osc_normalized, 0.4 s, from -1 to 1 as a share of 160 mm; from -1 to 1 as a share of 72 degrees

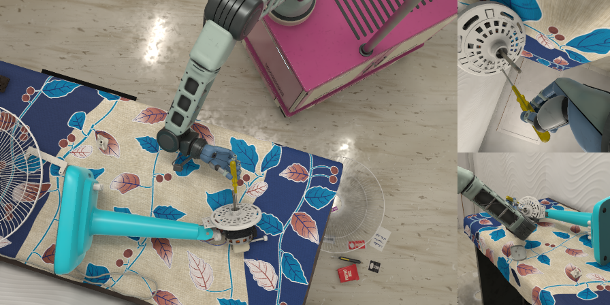R 756 408 167, -21 73 65, -63 41 -66, 6, tips 19 34 103, 15 56 107, 3 50 106, -11 45 101, -15 30 77. Camera 784 449 1352, -4 -9 -100, -88 47 0

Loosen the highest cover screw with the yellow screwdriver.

[0.038, 0.117, -0.088, -0.003, 0.005, -0.001, 1.00, 0.000, 0.000, 0.000, 0.000, 0.000, 0.000, 0.000, 0.000, 0.000, 0.000, 0.000, 0.000, 0.000, 0.000, 0.000]
